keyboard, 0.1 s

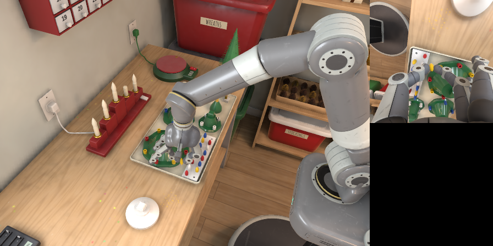R 13 802 604, 0 100 0, -98 0 19, 7, tips 0 -16 176, 30 102 173, 0 15 178, -30 104 172. Camera 896, 2 72 70, 100 -3 0

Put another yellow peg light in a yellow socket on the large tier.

> a14 f1 w8 e7 x7
